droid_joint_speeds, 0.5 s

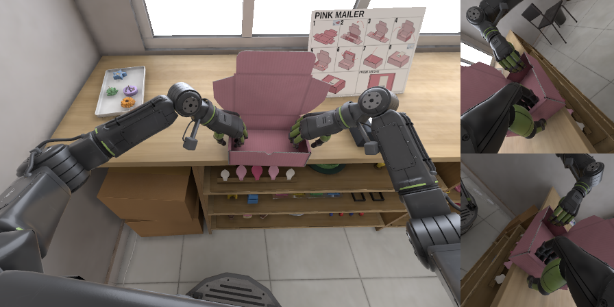R joints 43 26 -28 78 72 -86 -77, 548 -159 852, 24 2 -97, -10 99 0, 38, tips 15 21 124, 21 73 125, 4 73 125, -13 74 122, -28 75 110. L joints 54 33 -60 91 73 -61 -44, 525 72 849, 25 3 -97, -11 99 0, 24, tips 15 -28 124, 21 -66 125, 4 -67 125, -12 -67 121, -28 -69 109. Torso joints 409. Base. Head 8 53. Camera 97 10 1369, 59 8 -80, 14 -99 0

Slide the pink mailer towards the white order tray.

[0.00, 0.00, 0.00, 0.00, 0.00, 0.00, 0.00, 0.71, 0.000, 0.008, 0.002, 0.000, -0.013, 0.001, 0.000, -0.011, -0.001, 0.000, -0.012, 0.000, 0.000, -0.008, 0.000, 0.00, 0.00, 0.00, 0.01, 0.00, 0.00, 0.00, 0.84, 0.000, -0.009, 0.000, 0.000, 0.008, 0.000, 0.000, 0.010, 0.000, 0.000, 0.008, 0.000, 0.000, 0.010, 0.000, 0.000, 0.000, 0.000, 0.000, 0.00, 0.00]
